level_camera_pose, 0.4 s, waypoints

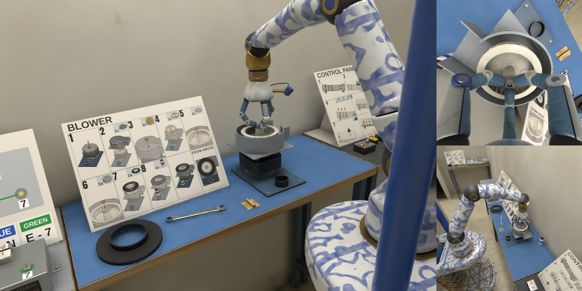R 108 365 988, 0 100 -1, -72 0 -70, 17, tips 0 -17 133, 14 8 132, -14 9 132. Base. Camera 1351, -3 39 92, 100 7 0
R527591497500600499428500430017t500500500i500500500m500500500 B500500500

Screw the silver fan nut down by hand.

R527591497500600499401500513017t500499501i501500501
